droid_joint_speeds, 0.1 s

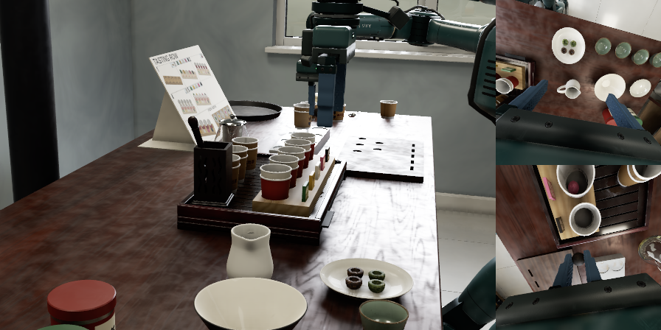R joints 96 49 -93 94 -86 92 -45, 493 -253 176, -1 0 -100, 100 1 -1, 21. L joints -17 114 31 106 116 -95 27, 381 387 301, 0 0 -100, 0 100 0, 110. Torso joints 335. Base. Camera 264 1299 476, 24 -93 -27, -97 -26 2

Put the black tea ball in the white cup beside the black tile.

[-0.14, -0.54, -0.01, -0.39, -0.08, -0.12, 0.14, 0.84, 0.00, 0.01, 0.00, 0.00, 0.00, 0.00, 0.01, 0.00, 0.000, 0.000, 0.000, 0.00]
